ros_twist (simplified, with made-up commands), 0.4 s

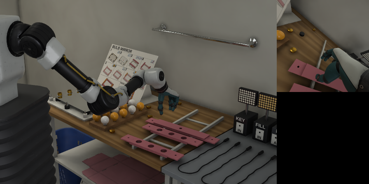R 524 -525 90, 0 1 -100, 90 -44 0, 57, tips 15 11 124, 24 83 125, 6 83 125, -10 40 66, -21 39 59. Base. Camera -1104 -932 779, 89 30 -34, 32 -95 -1

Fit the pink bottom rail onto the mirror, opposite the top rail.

twist: {linear: {x: -0.001, y: 0.000, z: 0.001}, angular: {x: 0.00, y: 0.00, z: 0.00}}
gripper: {position: 0.057}
thumb: {thumb_x: 0.000, thumb_y: 0.000, thumb_z: 0.000}
index: {index_x: 0.000, index_y: 0.000, index_z: 0.000}
middle: {middle_x: 0.000, middle_y: 0.000, middle_z: 0.000}
ring: {ring_x: 0.000, ring_y: 0.000, ring_z: 0.000}
little: {little_x: 0.000, little_y: 0.000, little_z: 0.000}
cmd_vel: {linear: {x: -0.035, y: -0.038}, angular: {z: -0.278}}
